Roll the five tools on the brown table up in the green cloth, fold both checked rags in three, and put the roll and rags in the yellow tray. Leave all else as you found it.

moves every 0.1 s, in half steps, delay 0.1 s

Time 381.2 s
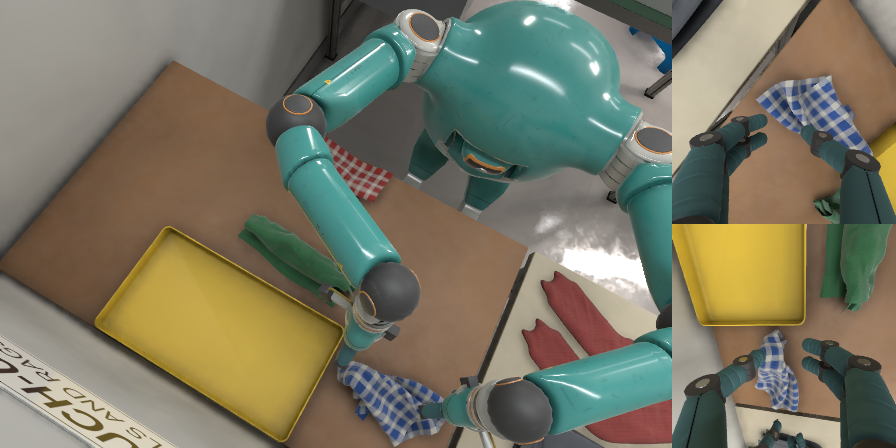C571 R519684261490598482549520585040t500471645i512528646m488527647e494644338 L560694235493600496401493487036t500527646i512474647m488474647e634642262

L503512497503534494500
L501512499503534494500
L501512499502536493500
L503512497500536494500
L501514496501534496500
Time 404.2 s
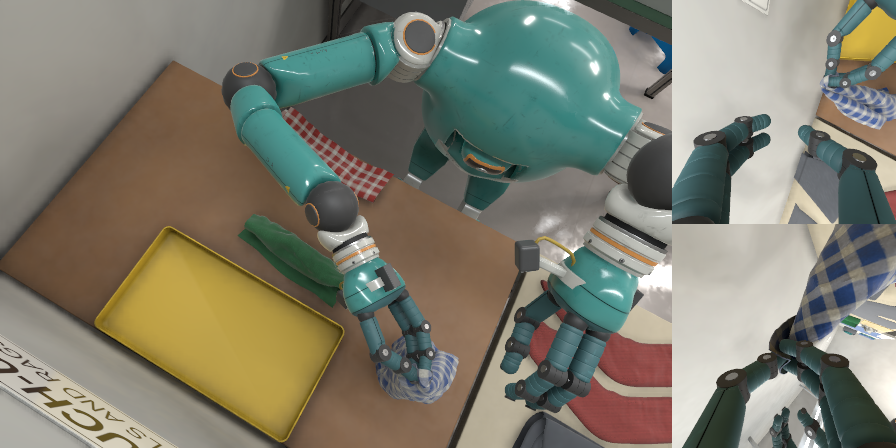C571 R534642249545511411577546544000t500495646i512503647m488505647e473659364 L555614248461561431515578561031t500525646i512477647m488477646e643611276

L511494503
L511494503t500505500i500495500m500495500
L510496502m500496500
L507496502
hold
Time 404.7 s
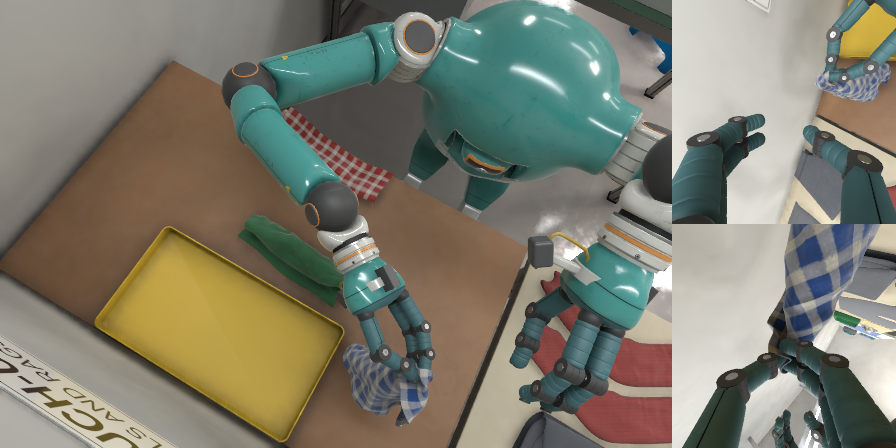C571 R534642249545511411577546544000t500495646i512503647m488505647e473659364 L557612248461561431515578561043t500531646i512471647m488471647e645611276

hold
hold
hold
hold
hold
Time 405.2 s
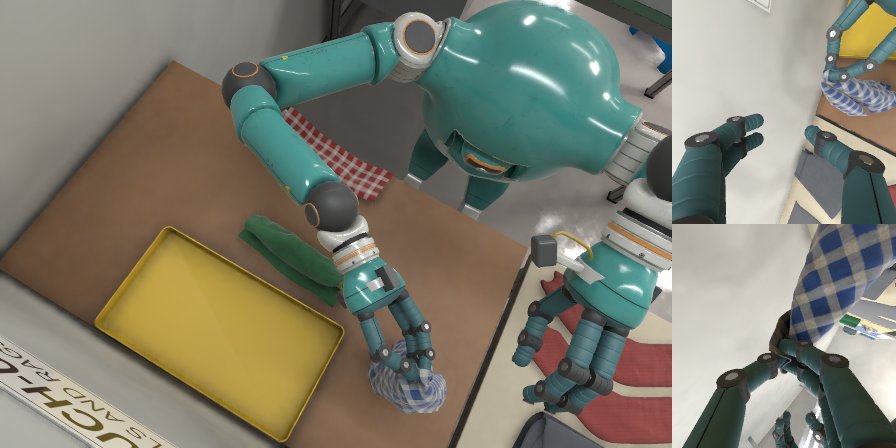C571 R534642249545511411577546544000t500495646i512503647m488505647e473659364 L558612248461561431515578561045t500532646i512470647m488470647e646611276

hold
hold
hold
hold
hold
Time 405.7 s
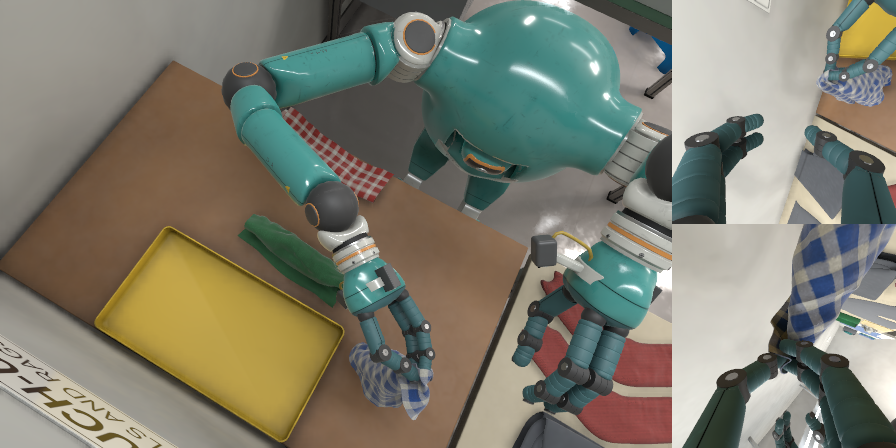C571 R534642249545511411577546544000t500495646i512503647m488505647e473659364 L558612248461561431515578561045t500532646i512470647m488470647e646611276

hold
hold
R499498501 L504502499503498503500
R499496504 L510504499506496506500
R497490508 L517508495510490510500
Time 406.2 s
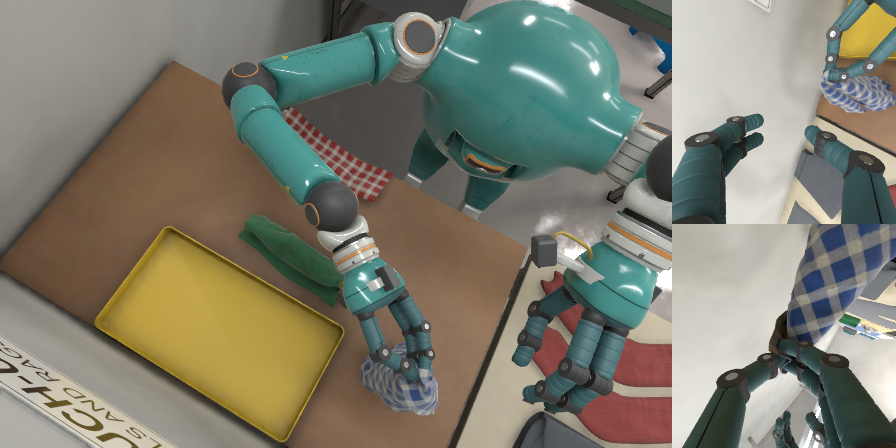C571 R534642249545511411577546544000t500495646i512503647m488505647e473659364 L558612248461562432514577562045t500532646i512470647m488470647e646611276

R496484513 L524512493513484513500
R494480517 L530514490517480517500
R494478517 L534514489520478520500
R497480514501502501500 L537516489520476520500
R497484511501502504500 L535516491521476519500
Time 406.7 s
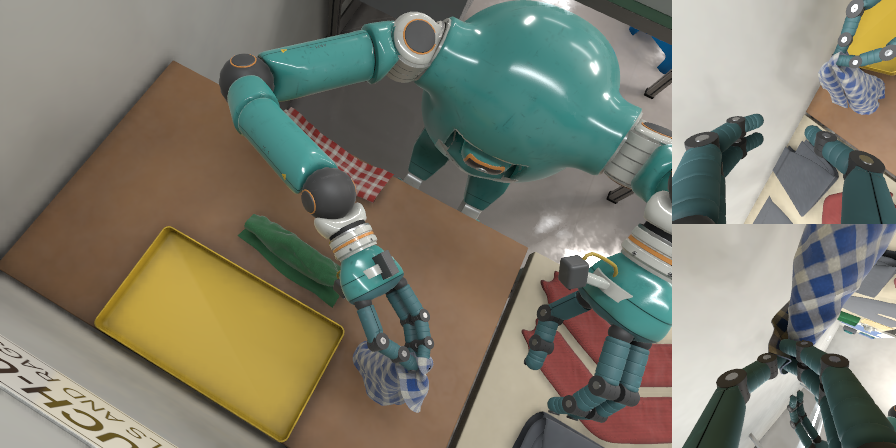C571 R532637253545511411577546544000t500495646i512503647m488505647e472656367 L565615247462565434494569572045t500532646i512470647m488470647e651613274

R497486508504504507500 L535516491521476519500
R500488506507506510500 L534518489522476520500
R503490503508506511500 L528518492522476520500
R503492503508506511500i500480489 L521518493522478517500
R501492501508506511500 L514518495524478516500
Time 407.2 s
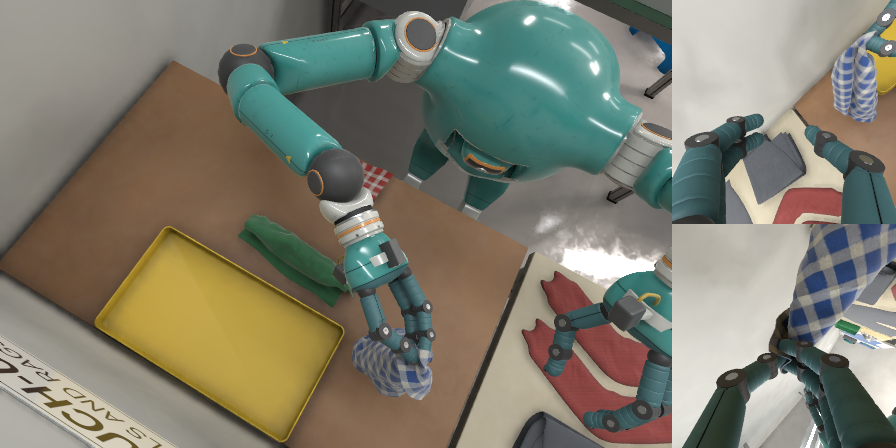C571 R532634255540518410575550543000t500495646i512503646m488505647e473652367 L574620244464571439465550579045t500532646i512470647m488469647e659617272

R501490501508506511500 L510520496525478517500
R501490501507506510500 L509522497525478517500
R503490503506506511500 L507520496527480516500
R501490501507506513500 L507518496527480516500
R501490501508506511500 L507520496525480517500
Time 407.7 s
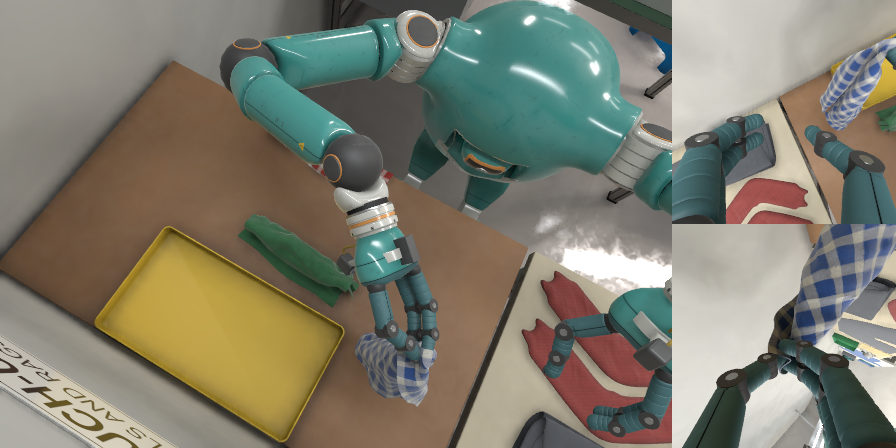C571 R532631256532528410572555543000t500495646i512503646m488505647e475646365 L577625243464578449443524578045t500532646i512470647m488469647e661620271

R501492501507506510500 L509520497525478517500
R503492503507506510500 L507522499527478516500
R503490503508506511500 L507522496525480514500e517508500
R503490503508506511500 L507520496527480516500
R503490500508506511500 L509520497525480517500
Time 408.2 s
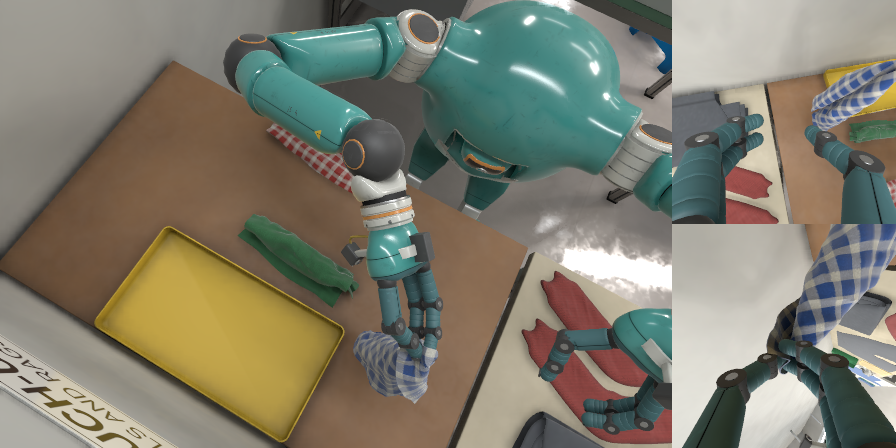C571 R533629256524537410568559543000t500495646i512503646m488504647e478640362 L579631243461583461426496567045t500532646i512470647m488469647e665623270

R503490500508506511500 L509520497525478517500
R503492503508506511500 L509522497527478516500
R500492503507506510500 L509520497527480516500
R501490501507504510500 L507522499524480516500
R504490501507504513500 L507522496524480516500
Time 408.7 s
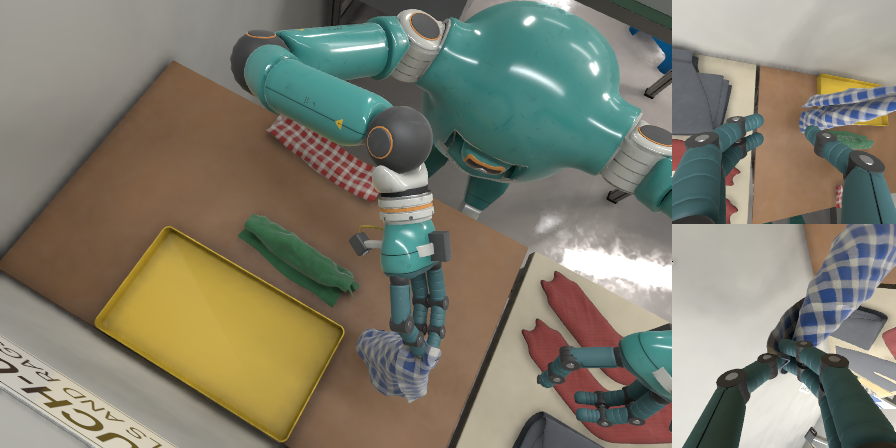C571 R533627257515546412565563544000t500495646i512503646m488504647e482635359 L581637243454585473417469547045t500532646i512470647m488469647e670627269

R504492501507506513500 L507522496527480516500
R501492501508506511500 L507522499527478516500
R501490501508506511500 L506522500527480516500
R503490503507506510500 L503520500528482514500
R504492501507506510500 L501520501530482516500
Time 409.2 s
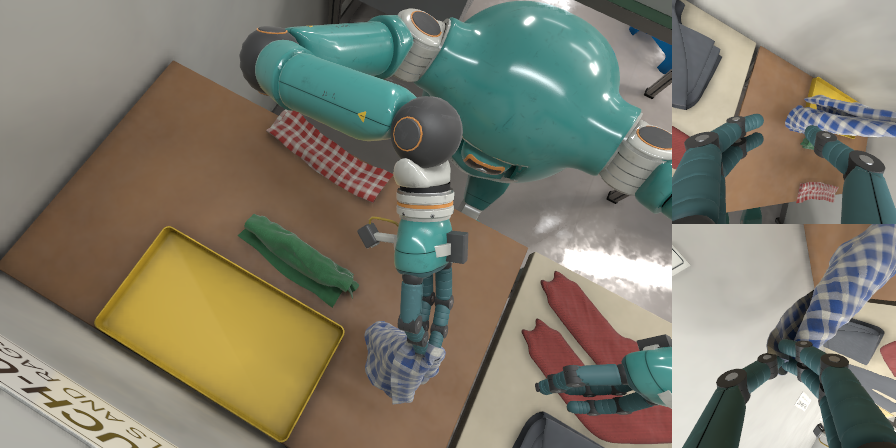C571 R533625257505553415559567545000t500495646i512502646m488504647e486629356 L583643242445582483417449520045t500532646i512470647m488469647e677632269

R500492500508506511500e520474495 L500520503530482516500
R503490500507506513500 L500522503530484513500
R503490503506506511500 L500522503530484513500
R503492503507506510500 L500522503530484513500
R501492501508506511500 L500522503531484515500
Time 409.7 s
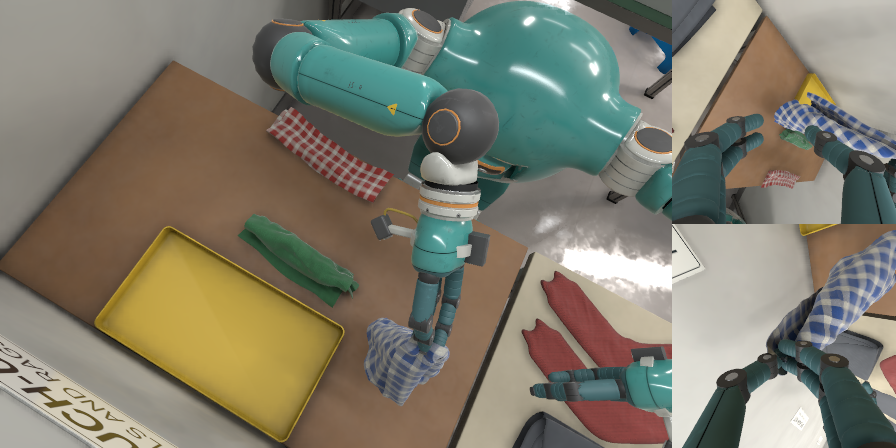C571 R534622258495558419555570546000t500495646i512502646m488504647e491623354 L583648243436577496424436491045t500532646i512470647m488469647e682637270

R503490500508506511500 L500522503531482515500
R503492500508506511500 L500522503530482513500e528510512
R503492503508506511500 L500522503528484514500e525506512
R503492503507506510500 L500522503528484514500
R504490501506506511500 L500522503531482515500
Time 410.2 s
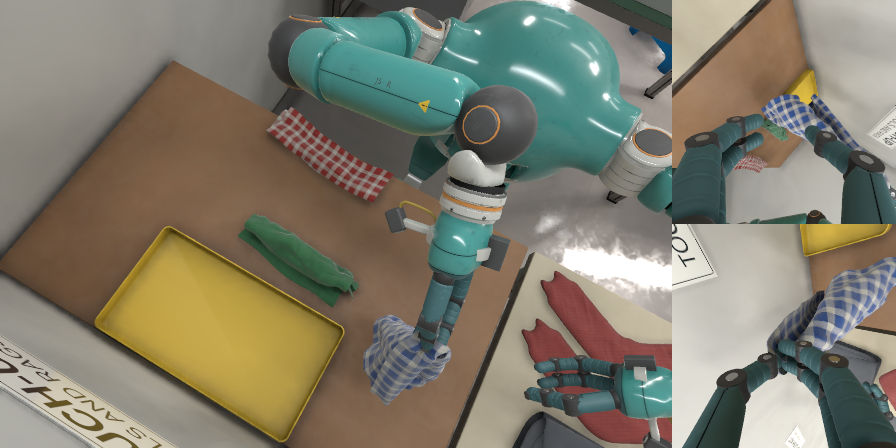C571 R534620258484563424550572549000t500495646i512502646m488504647e498618351 L582654244426567505437433461045t500532646i512470647m488469647e689640272

R503492500507506513500 L501522504531482515500
R501492501507506510500 L501520504527484513500
R501494501507504507500 L500516503521488510500
R501496501506504506500 L499512501515492507500
L499508501510496504500
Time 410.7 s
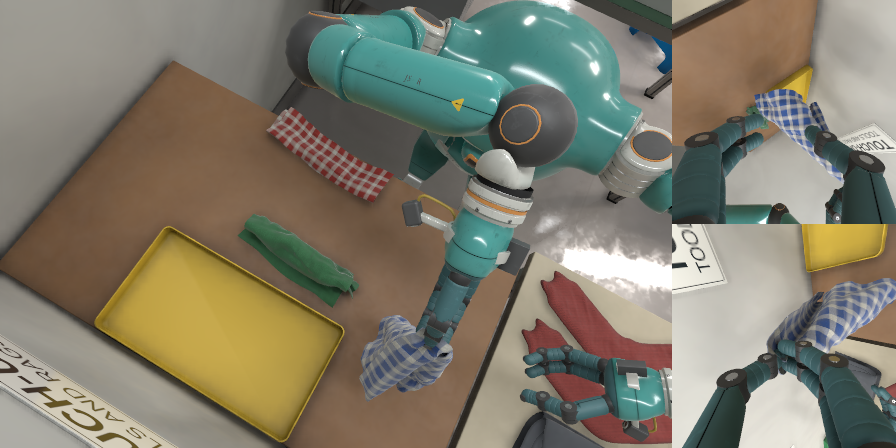C571 R535618259475565429546573551000t500495646i512502646m488504647e503614349 L582659245418556508453440436045t500532646i512470647m488469647e695643275

R500498500 L501504501506498503500
R499498499499500501500
R500500500
hold
hold
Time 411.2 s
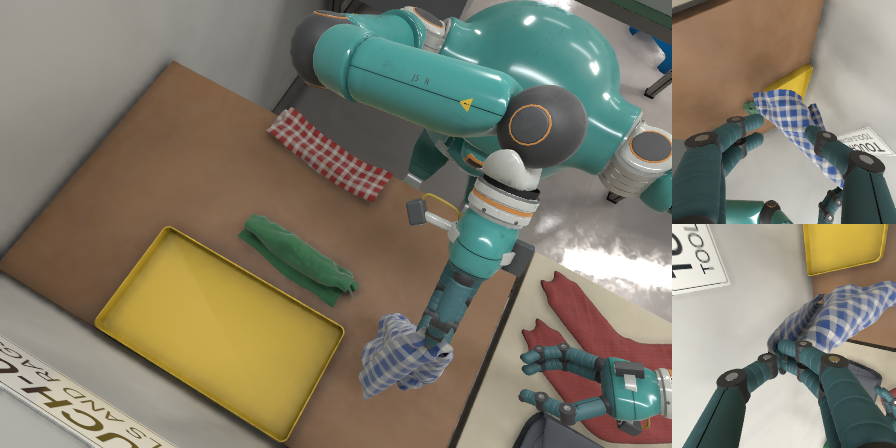C571 R535617259473565429545574551000t500495646i512502646m488504647e504613348 L582660245416553509456442432045t500532646i512470647m488469647e696644275

hold
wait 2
R500500503500498500500 L497500500501500499500
R501500504500494500500 L494500500503502500500
R501500507500486500500 L492500500506504500500
R501500510500480500500 L490500501507504499500
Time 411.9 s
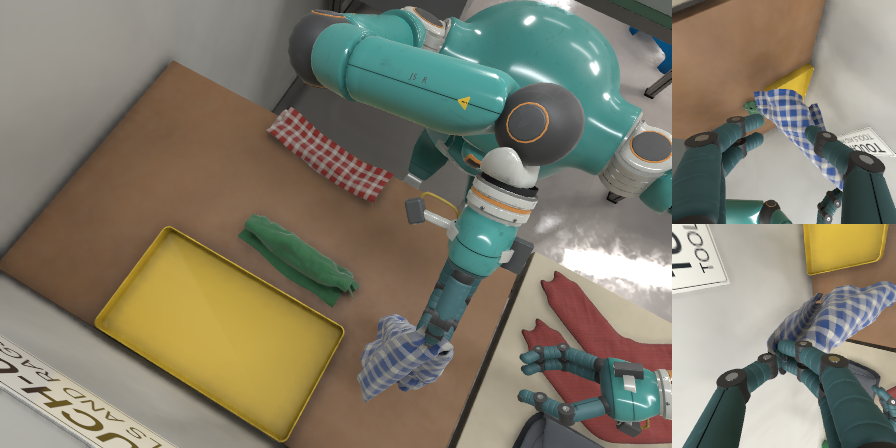C571 R535617259474565429544574551000t500495646i512502646m488504647e504614349 L582660245416553510455443431045t500532646i512470647m488469647e695644275

R500498514500478500500 L487500501510506499500
R503498517500474500500 L486500500513506499500
R501500518500472500500 L484502498513506499500
R503500517501472499500 L483500500513506499500
R503500517501472499500 L484500501513506499500
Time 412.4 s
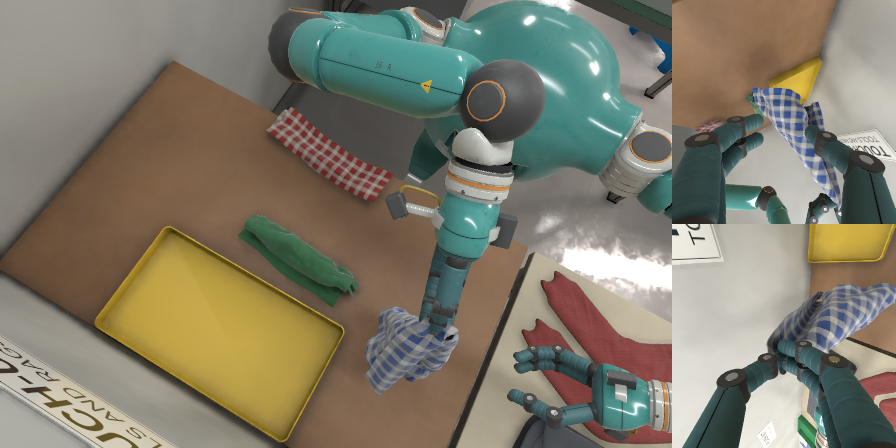C571 R536617263490565425532574560000t500496646i512502646m488504647e496617353 L578660245417553520451450429045t500532646i512470647m488469647e690645271

R503498517500472500500 L486500500513506499500
R503500517500472500500 L483502500513506499500
R503500517500472500500 L483502500513508499500
R501500516500472500500e481512515 L484500501513508499500
R501500516500472500500 L484500501513506499500
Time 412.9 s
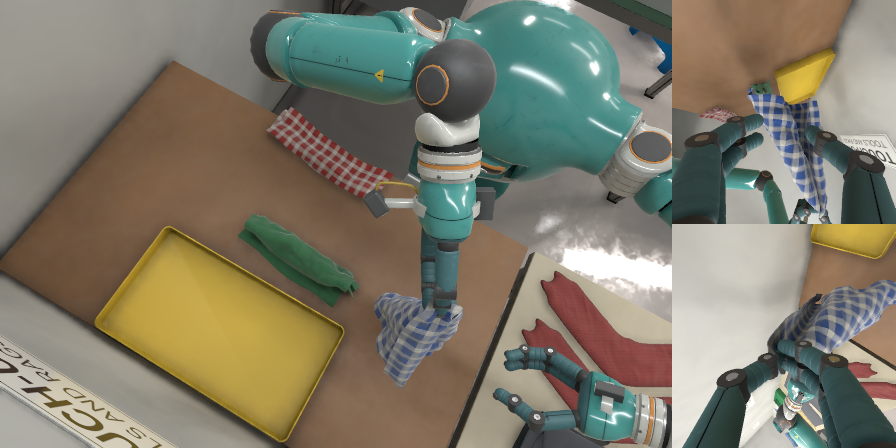C571 R537617268510566425515573566000t500496646i512502646m488504647e490622357 L574660246420551531446459426045t500532646i512470647m488469647e683646267

R503500517500474500500 L484500501513506499500
R504500516500472500500 L484502498513506499500
R503500514500472500500 L484502498511506500500
R501500516500472500500 L484502501511506500500
R503500517500472500500 L484500501513506499500
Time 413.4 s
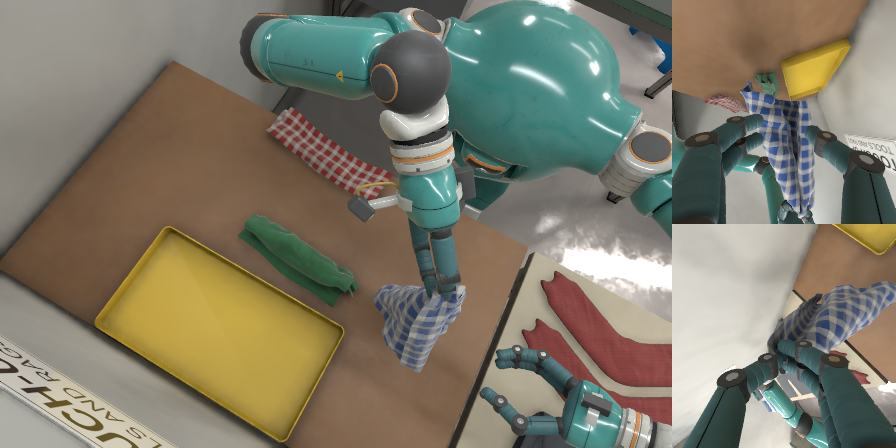C571 R538617272529565430498573568000t500496646i512502646m488504647e486626359 L570661246422547542441469425045t500532646i512470647m488469647e676648263

R504498516500474500500 L483500500513506499500
R503500514500474500500 L484502498511508497500
R503500514500472500500 L486502500511508497500
R503500514501474499500t500527483 L484500501511506500500
R503500511501478499500 L487502501510504499500
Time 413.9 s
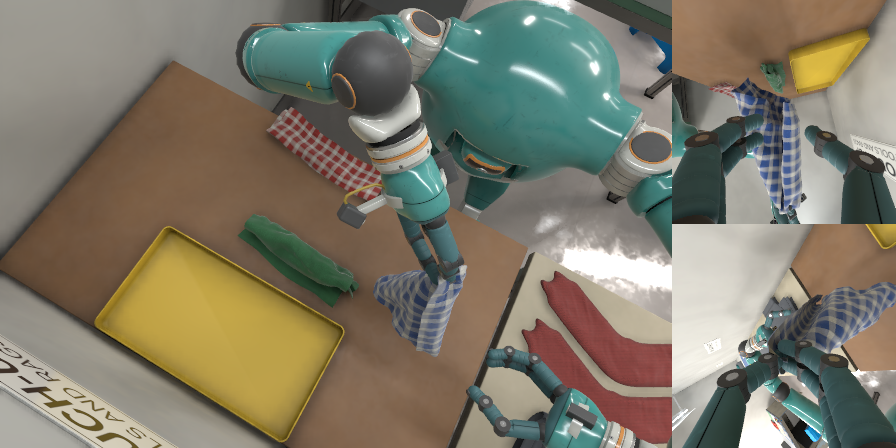C571 R539617276545565439481574565000t500496646i512502646m488504647e484630359 L566661246426543552436478426045t500532646i512470647m488469647e667650261

R501500507500486500500 L492502500507502499500
R501500504500492500500
L497500500501500501500
R501500501500498500500 L500500500
hold
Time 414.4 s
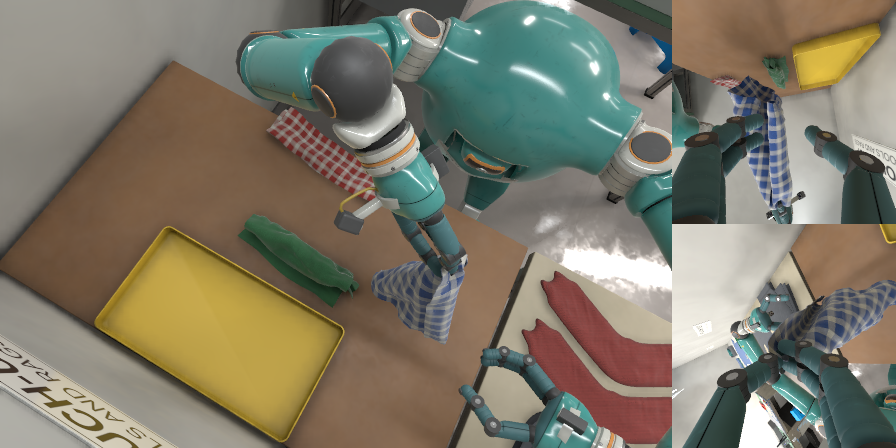C571 R540617278553565446473573563000t500496646i512502646m488504647e484632357 L564661247427540556434482427045t500532646i512470647m488469647e664652260

hold
hold
hold
hold
hold
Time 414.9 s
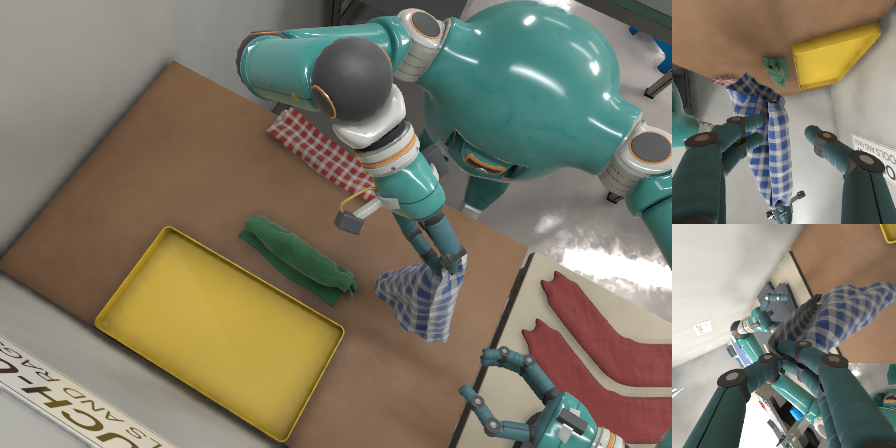C571 R540617279553565446473573562000t500496646i512502646m488504647e484632357 L564661246427539556434482427045t500532646i512470647m488469647e664652260

hold
hold
hold
hold
hold
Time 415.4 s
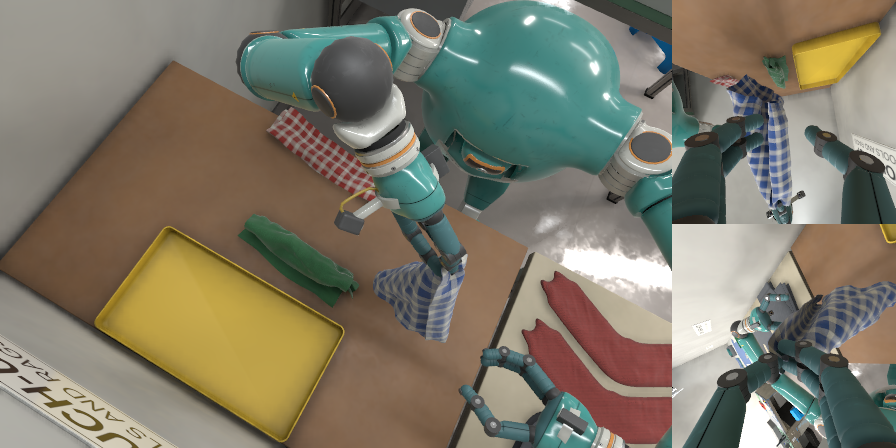C571 R540617278553565446473573562000t500496646i512502646m488504647e484632357 L564661246427539556434482427045t500532646i512470647m488469647e664652260

hold
hold
hold
L493504513t500499500m500501500
L484510524i500501500
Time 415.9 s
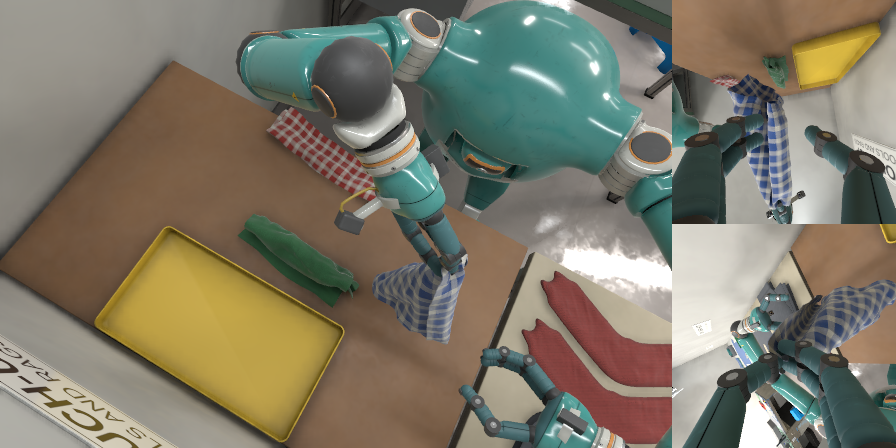C571 R540617278553565446473573562000t500496646i512502646m488504647e484632357 L564661247427539556435482427045t500532646i512470647m488469647e664652260

L481512529e504496501
L481512529t500498500
L483510531t500499500m500501500
L483512528
L483510522t500495499i500504500m500503500
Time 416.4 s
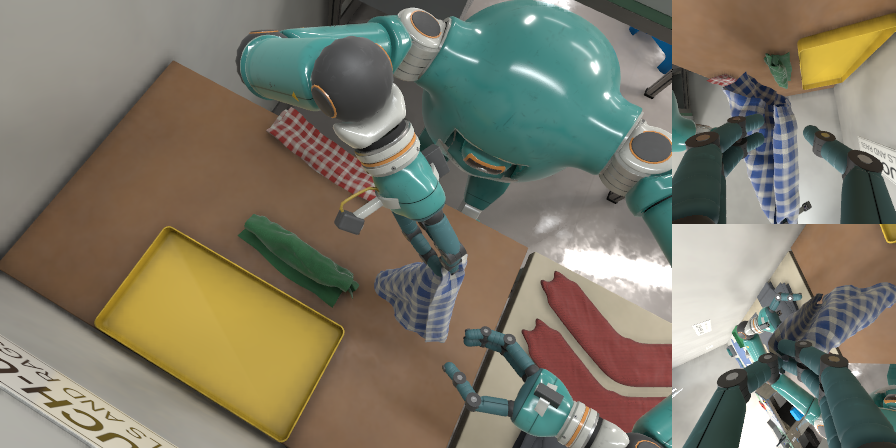C571 R540617279553565446473573562000t500496646i512502646m488504647e484632357 L559664255427539556434482427043t500530646i512470647m488470647e665652260

L483510520t500497500i500503500m500503500
L483508517t500495498i500504499m500503499
L483508514t500499500i500502500m500503500
L483508514t500496499i500503499
L484508513t500501501i500501501
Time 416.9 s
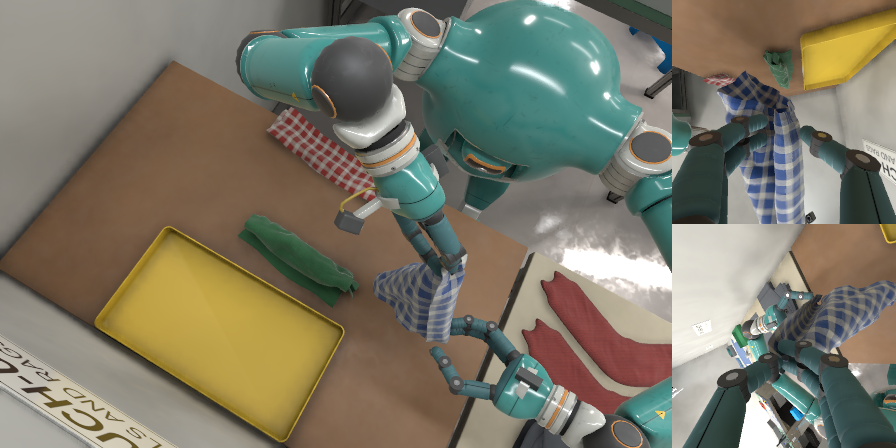C571 R540617279553565446473573562000t500496646i512502646m488504647e484632357 L554666259427540556434482427034t500526645i512474646m488474646e664652259

L491504508
L497502503
L500500500
Lt500497500i500503499m500503500
Lt500495499i500505499
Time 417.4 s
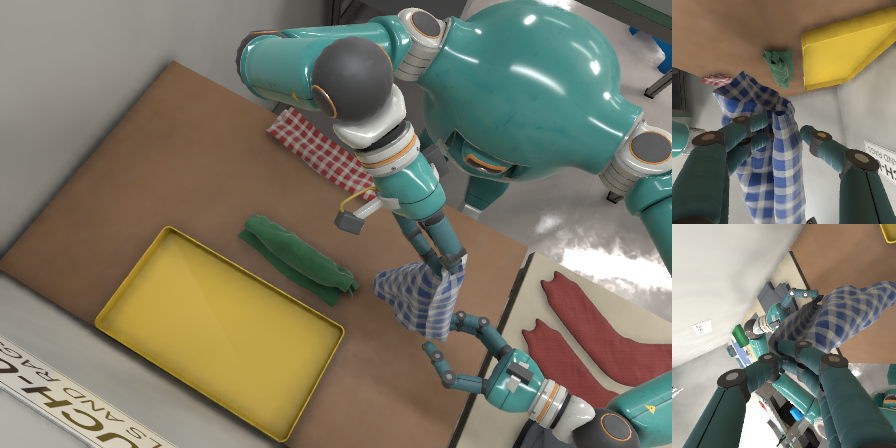C571 R540617279553565446473573562000t500496646i512502646m488504647e484632357 L552667261427539556434482427034t500526646i512475647m488475646e662653259

Lt500497500i500502500m500502500
Lt500495498i500505499m500504499
Lt500498500i500502500m500503500
Lt500493498i500506498m500505499
Lt500486495i500511496m500511497
Lt500482493i500514495m500514495
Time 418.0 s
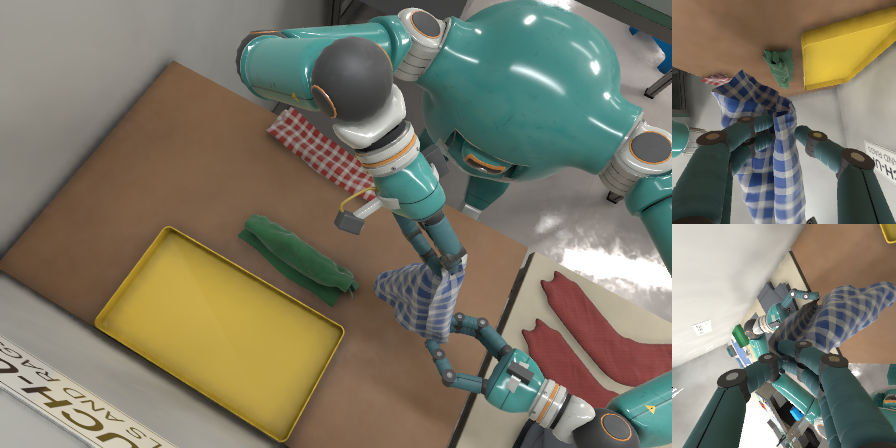C571 R540617279553565446473573562000t500496646i512502646m488504647e484632357 L552667261427539556434482427022t500520645i512481646m488480646e662653259

Lt500484494i500513496m500513496
Lt500490496i500509497m500509497
Lt500492497i500508498m500507498
Lt500493497m500507498
Lt500490496i500510497m500509497
Lt500487494i500513496m500511496
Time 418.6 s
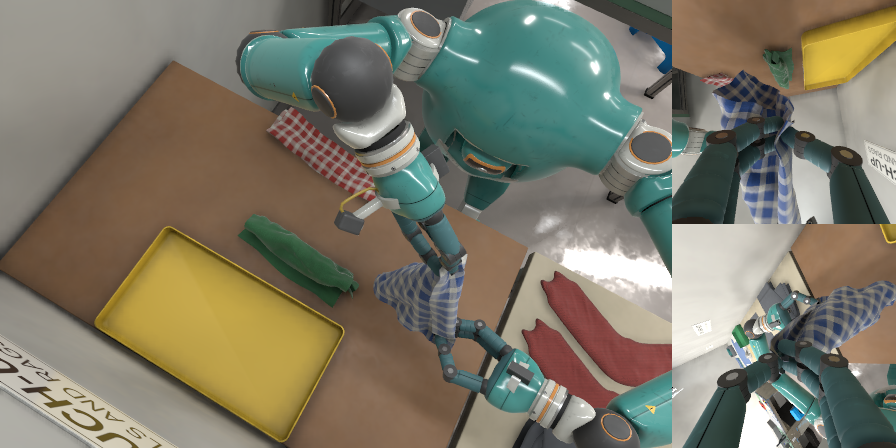C571 R540617278553565446473573563000t500496646i512502646m488504647e484632357 L552667261427539556434482427000t500505640i512492643m488492643e662653259

Lt500486493i500513495m500512495
Lt500485492i500514494m500513495
Li500515493m500513494
Lt500484491
Lm500513494
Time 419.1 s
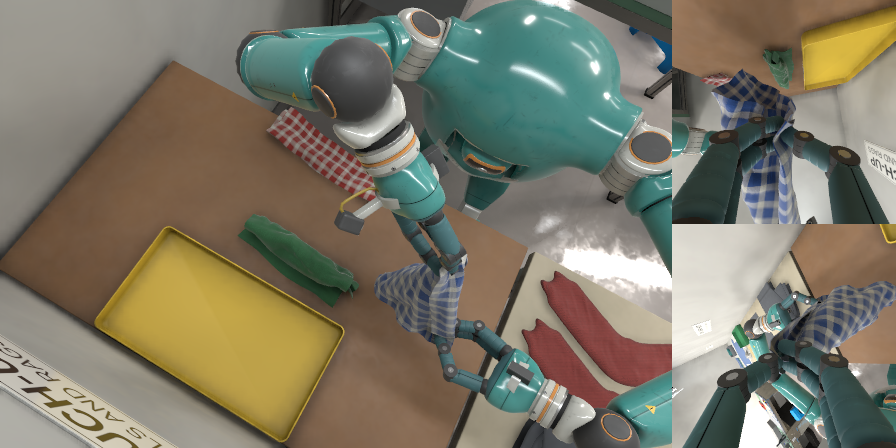C571 R540617278553565446473573563000t500496646i512502646m488504647e484632357 L552667261427539556434482427000t500505641i512493644m488493644e662653259

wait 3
L503498500499500499500
R499502501 L506496497496496496500
R497506500500502500500 L511492494493492493500
R497508500500504500500 L516488493490488490500
R496508501500506500500 L520484492486484489500
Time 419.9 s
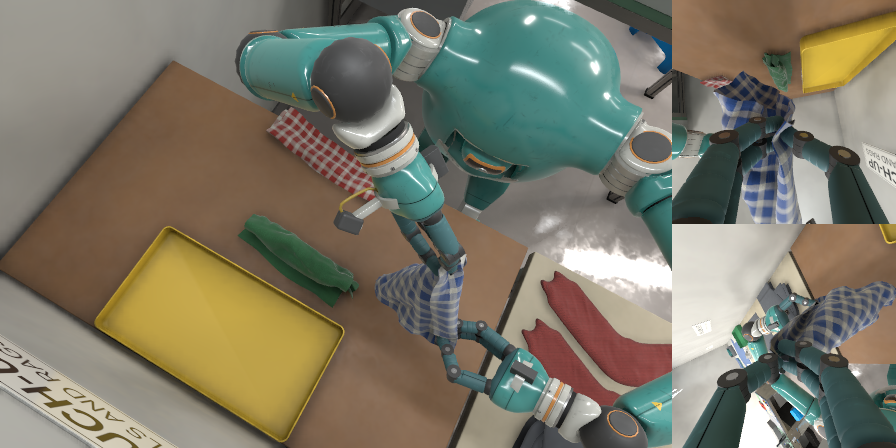C571 R540618279552565446474573563000t500496646i512502646m488504647e483632358 L554666260427543552436482425000t500505641i512493644m488493644e664651260

R494508503499506501500 L523482492485482487500
R496510501499504501500 L524482490485482487500
R494510500500504500500 L524482490485482487500
R494510500500506500500 L524482490483482486500
R496510501500506500500 L524482490483482486500
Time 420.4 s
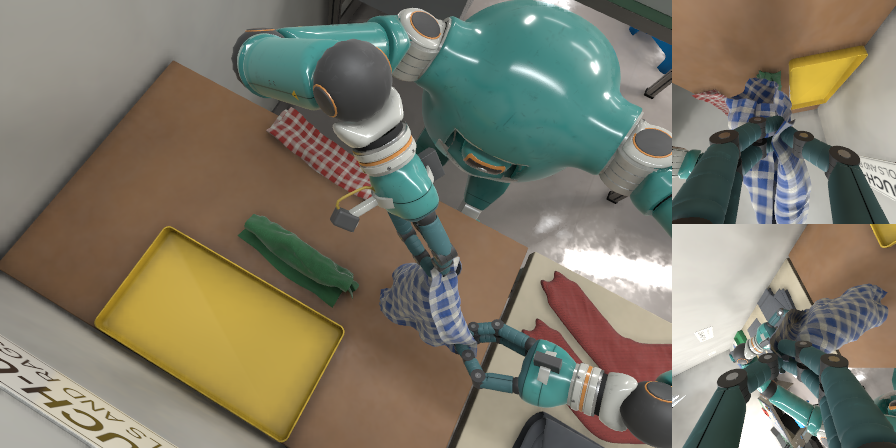C571 R538620279550565443476574563000t500496646i512502646m488504647e482633360 L560662257426558534446478419000t500505641i512493644m488493644e672642264

R496510501500504500500 L524482490483482486500
R496510501500504500500 L524482490485482487500
R496510501500506500500 L524482490485482487500m500514493
R496510501500506500500 L523482492485482484500
R494510500500506500500 L520480492485482484500
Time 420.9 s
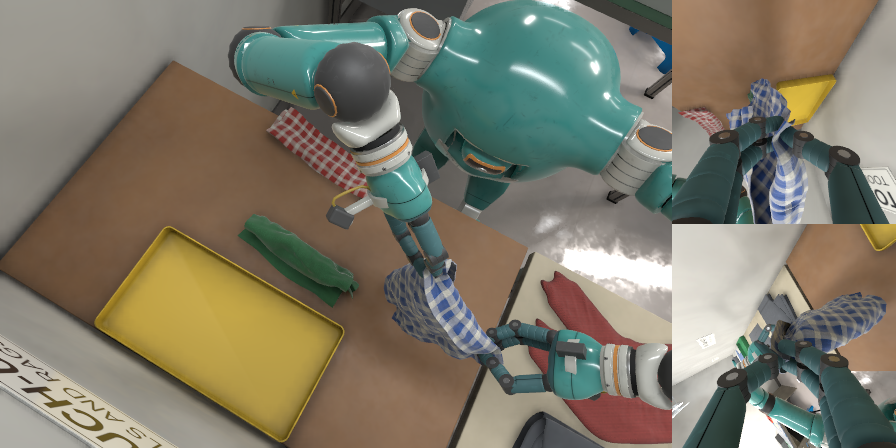C571 R537623279547565440480574565000t500496646i512502646m488504647e480635362 L566658254430571512457472414000t500505641i512493644m488493644e677635268

R493510501500506500500 L520478495483484486500e501470516
R496510501500504500500e496498513 L517474497480488486500
R496510501500504500500e496500510 L516470502479490484500
R496508501500506500500e496500510 L514468503479492484500
R494512500501506501500 L514470503480494483500
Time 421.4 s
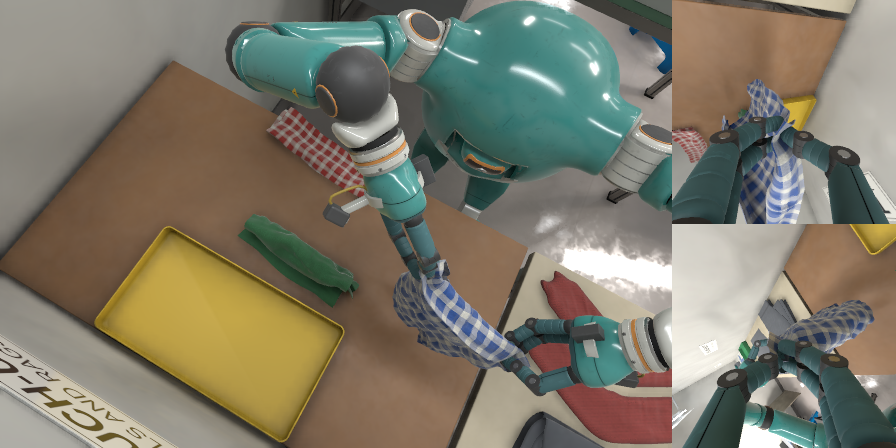C571 R536626279544565438483574565000t500496646i512502646m488504647e479635364 L571651253441580490464463414000t500505641i512493644m488494644e676627271

R496510501500506500500 L513468504479494484500e477484500
R496510501500506500500 L513466504479492484500e473490495
R494510500500506500500 L511468503478492483500e469488497
R494512500 L511466503478494483500e469486500
R496510501500504500500 L511466506479494484500e469486500
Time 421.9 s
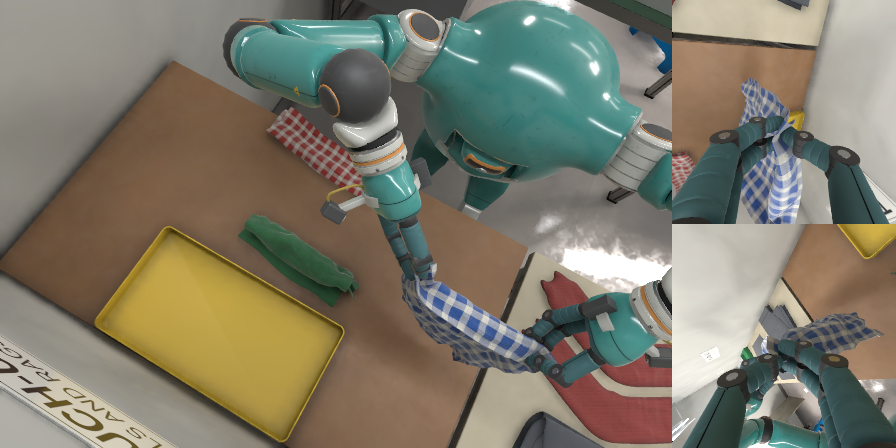C571 R534628279540565436486574566000t500496646i512502646m488504647e478636366 L575643253455584471463452420000t500505641i512493644m488494644e671623272

R496510501500506500500 L511468506479492484500
R496508501499506501500 L511472503480494486500
R496508501501504501500 L508476503485496487500
R497506500501504501500 L507482502489496491500
L504490501492496494500
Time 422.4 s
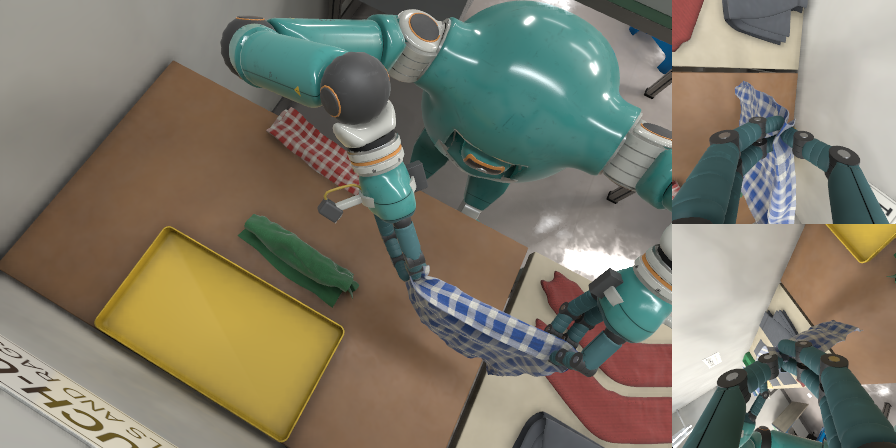C571 R533631280537566434489573567000t500496646i512502646m488504647e477637368 L579634254469583454459444428000t500505641i512493644m488493644e664618273

L503496500
Lt500484491
L501500499
hold
R499500501
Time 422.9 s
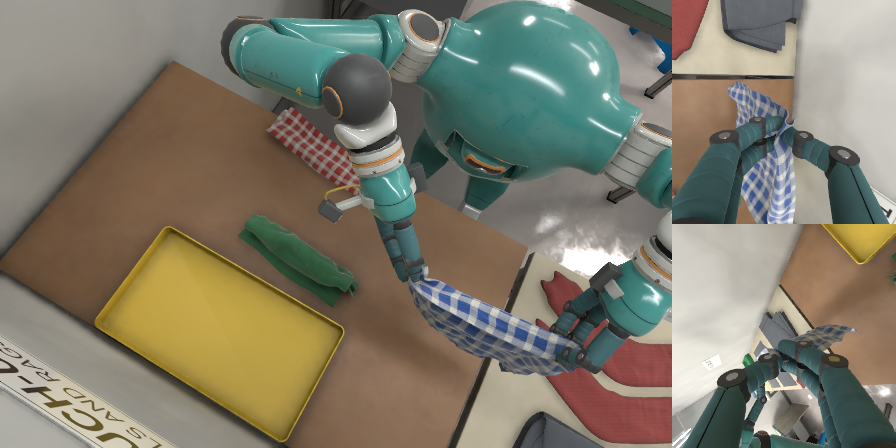C571 R533632279536566434489573567000t500496646i512502646m488504647e477637368 L579633254471582450459442429000t500505641i512493644m488493644e663617273

Li500516493
hold
hold
hold
hold
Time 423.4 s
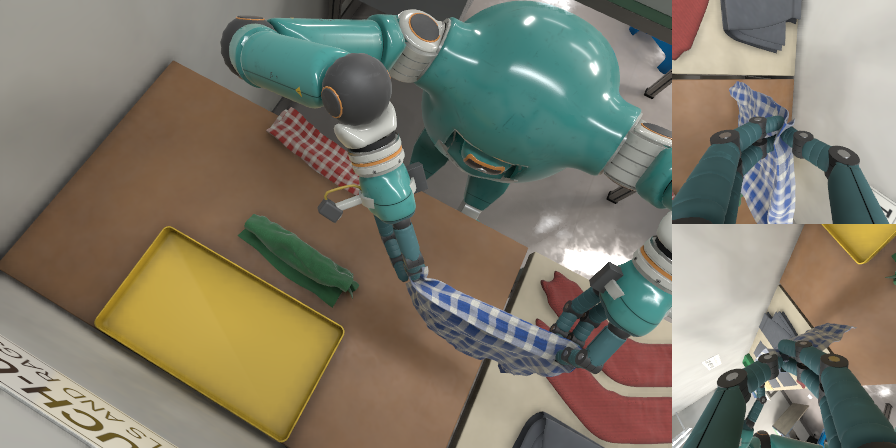C571 R533632279536566434489573567000t500496646i512502646m488504647e477637368 L579633254471582450459443429000t500505641i512493645m488493644e663617273

Lt500483491
hold
hold
hold
Lt500483490i500517492m500515492
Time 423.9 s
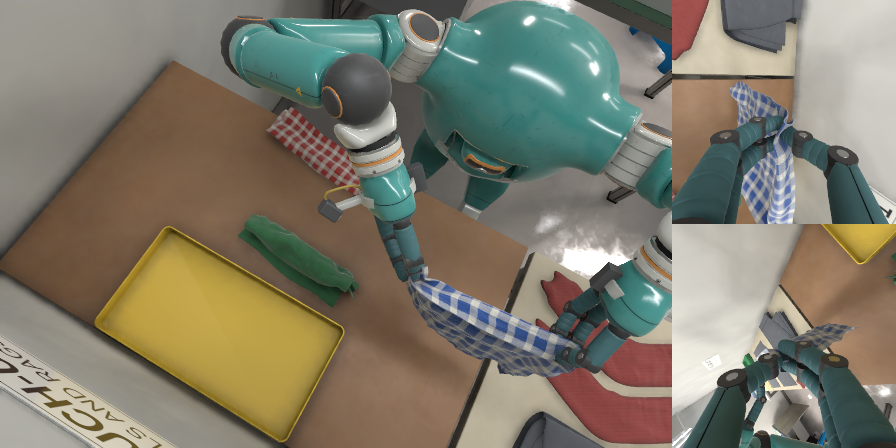C571 R533632279536566434489573567000t500496646i512502646m488504647e477637368 L579633254471582450459443429000t500504642i512492645m488493645e663617273

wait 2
B498500500
B490500500
B479500500
B466500500
B455500500
